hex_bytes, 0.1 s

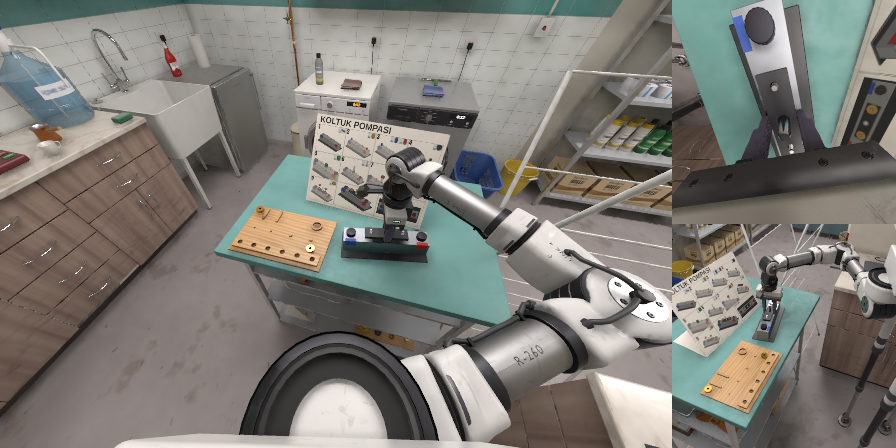R 148 502 412, 0 100 0, 7 0 100, 36. Camera 1462, 0 75 66, 100 0 0

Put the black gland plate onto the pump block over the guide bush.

7FF800818800800800FFF
